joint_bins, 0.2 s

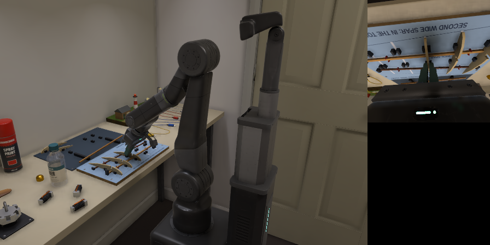R joints 3 5 121 1 24 -2, 416 -81 33, 50 -2 -87, 3 100 0, 3. Torso joints 327. Base. Camera -333 798 617, 44 -82 -37, -88 -48 1

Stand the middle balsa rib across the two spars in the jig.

128 128 128 128 128 128 31 128 128 128 128
